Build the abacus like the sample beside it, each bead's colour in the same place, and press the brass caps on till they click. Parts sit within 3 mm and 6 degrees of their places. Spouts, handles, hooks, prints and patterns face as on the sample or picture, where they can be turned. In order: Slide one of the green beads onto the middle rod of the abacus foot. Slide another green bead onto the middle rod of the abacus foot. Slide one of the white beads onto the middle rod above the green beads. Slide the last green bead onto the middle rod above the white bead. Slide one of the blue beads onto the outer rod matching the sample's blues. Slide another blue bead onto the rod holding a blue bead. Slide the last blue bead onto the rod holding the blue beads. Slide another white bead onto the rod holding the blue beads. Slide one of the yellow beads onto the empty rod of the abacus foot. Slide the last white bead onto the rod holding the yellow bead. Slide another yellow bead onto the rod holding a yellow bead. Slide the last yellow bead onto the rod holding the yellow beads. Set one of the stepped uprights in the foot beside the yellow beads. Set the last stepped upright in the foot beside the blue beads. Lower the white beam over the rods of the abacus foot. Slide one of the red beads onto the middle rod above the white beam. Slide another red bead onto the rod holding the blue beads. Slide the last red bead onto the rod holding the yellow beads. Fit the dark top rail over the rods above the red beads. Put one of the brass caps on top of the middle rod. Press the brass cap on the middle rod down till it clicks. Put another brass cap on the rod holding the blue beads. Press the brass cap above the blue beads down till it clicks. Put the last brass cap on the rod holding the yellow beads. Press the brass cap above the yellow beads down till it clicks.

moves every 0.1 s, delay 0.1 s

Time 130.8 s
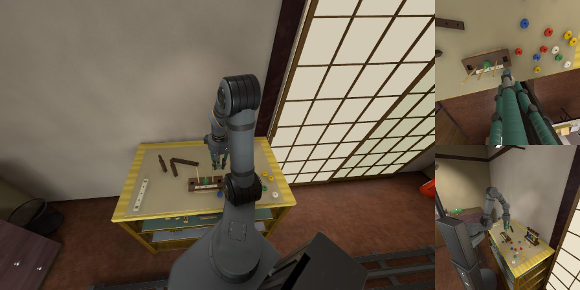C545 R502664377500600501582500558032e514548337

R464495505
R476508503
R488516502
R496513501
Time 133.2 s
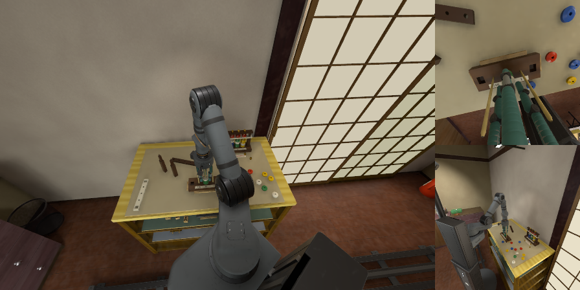C545 R485696379500600500582500557040e492566363

hold
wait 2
R500490500
R500478500
R500464499
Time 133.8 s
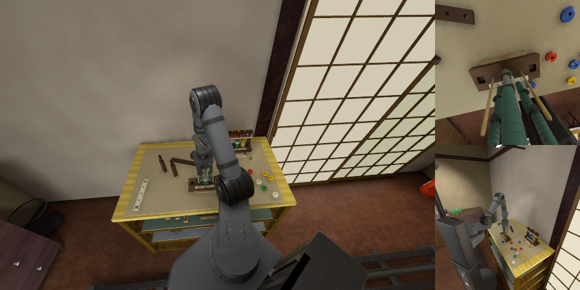C545 R485694379500600500582500557040e493565361

R500454499
R500449500
R501450500
R507459499
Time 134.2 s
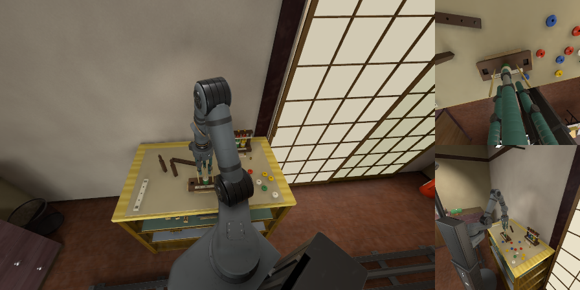C545 R485676379500600501582500557040e499553348

R515471499
R527490498499502500500
R538507498500503500508
R545517497500503500500
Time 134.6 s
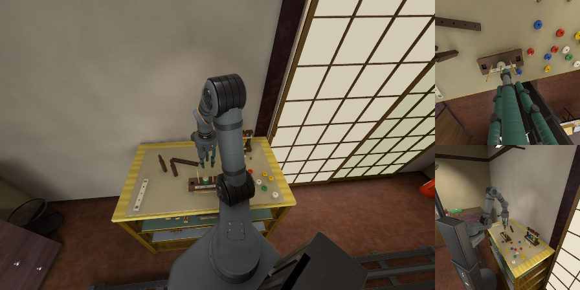C545 R491663379500600501582500557040e507548339

R548521496500503500500
R549522496499504499500
R549522496500504499500
R548522496500503500500
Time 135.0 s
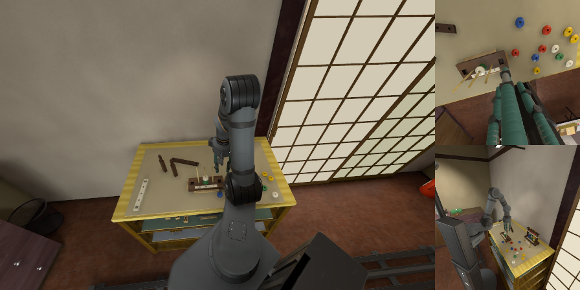C545 R512672377500600500585500552048e518550343

R549522496500503500500
R549522496500504499500
R549522496500504499500
R548521496500504499500
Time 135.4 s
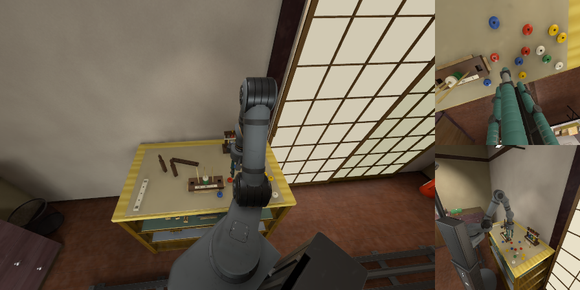C545 R533682375500600500588500548048e531554350

R548521496501503500500
R549522496501503500500
R549522496500504499500
R547522496500504499500
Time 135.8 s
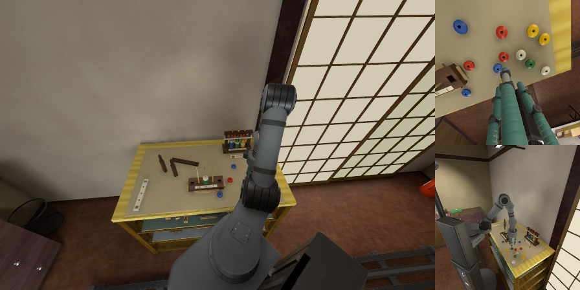C545 R554691373499600500590500544048e549561355

R542523497500503499500
R530523498
R517521499
R506513500
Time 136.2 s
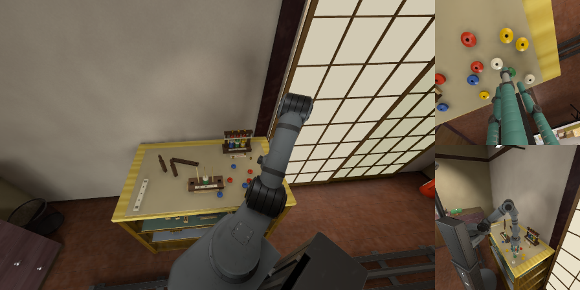C545 R571701372500600500592500539048e563571358

R502505500
R500500500
hold
hold
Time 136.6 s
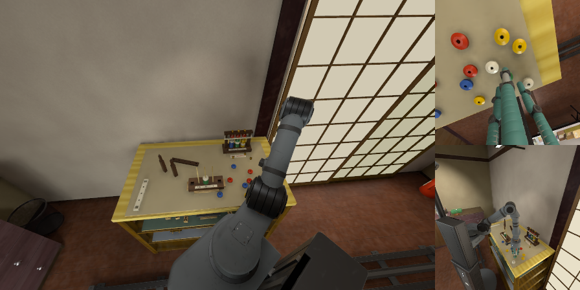C545 R573705371500600500592500539048e566574360

hold
R500506500
R500512500
R500515500
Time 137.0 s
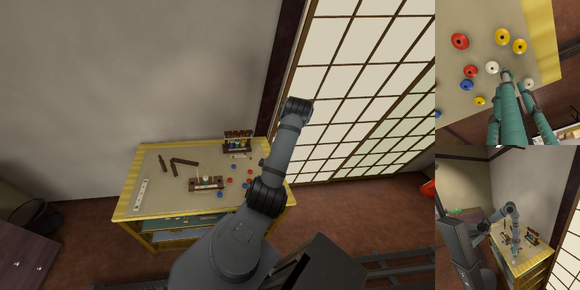C545 R573705372500600500592500539048e566574360

R500515501501501500460
R500510500501501500460
R500504500500500500460
R500501500500499500460
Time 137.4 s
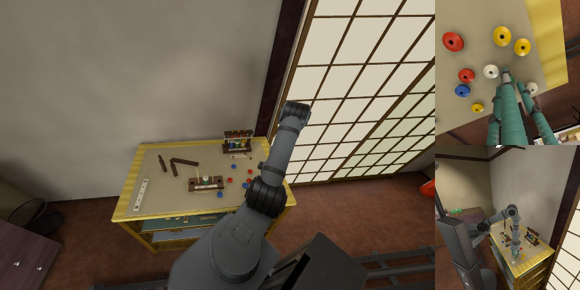C545 R573712371500600501592499539043e568579363

R500500500500500500464
hold
hold
hold
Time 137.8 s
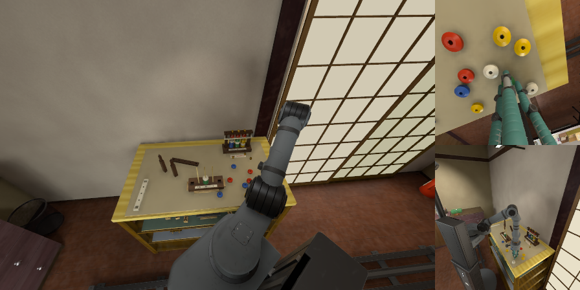C545 R573712372500600500592500539032e568580363

hold
R498490500
R496478500
R488467501500499500500
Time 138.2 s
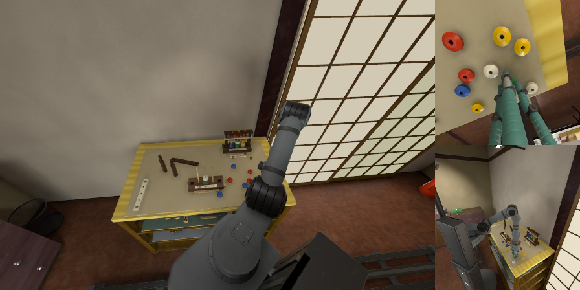C545 R573710371500600501592499539032e567578362

R479461502
R468461503499498500500
R459466503499497501500
R454472503499496501500
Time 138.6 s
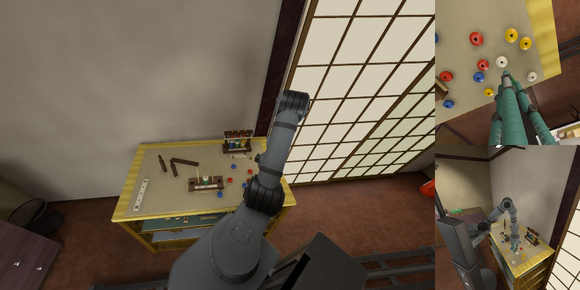C545 R564695373501600501592499540032e556564356

R452476503500497500500
R451477504500497500500
R450477504499496501500e465486485
R450478504499496501500e468488484
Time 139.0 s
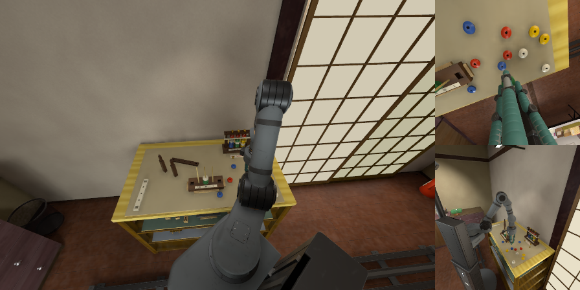C545 R547684374501600501590499544032e539555350

R452478504500496501500
R451478504500496501500
R450478504500497501500
R451478504500497500500
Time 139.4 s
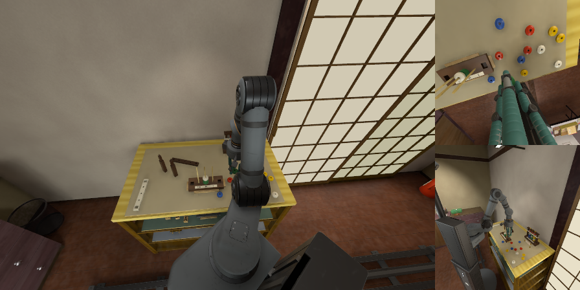C545 R523673376500600501587499550032e525550343

R451478504500496500500
R451478504499496501500
R452479504499496501500
R457487504
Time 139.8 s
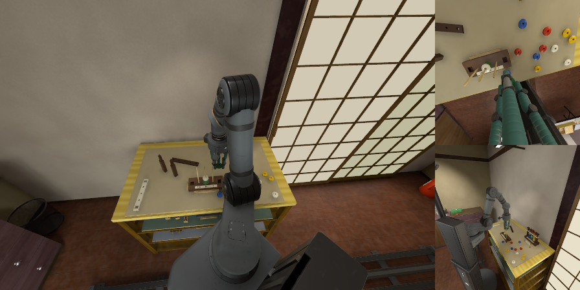C545 R502663378500600501584499554032e513548337

R463496504500498500500
R476508503
R488516501
R496513500
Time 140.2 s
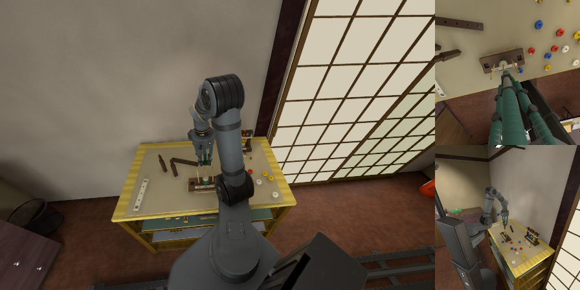C545 R486661379501600500582499557032e505548339

R499505500
R500501500
hold
hold
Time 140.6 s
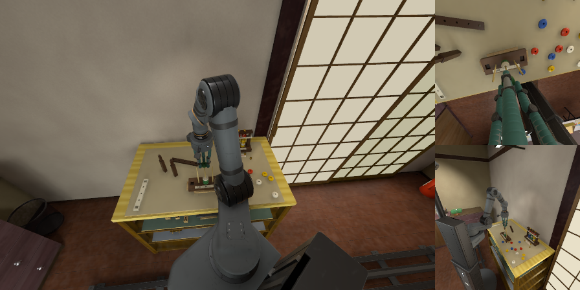C545 R485665379500600500582500557032e503549341

R501507500
R501514500
R500520500
R500526500
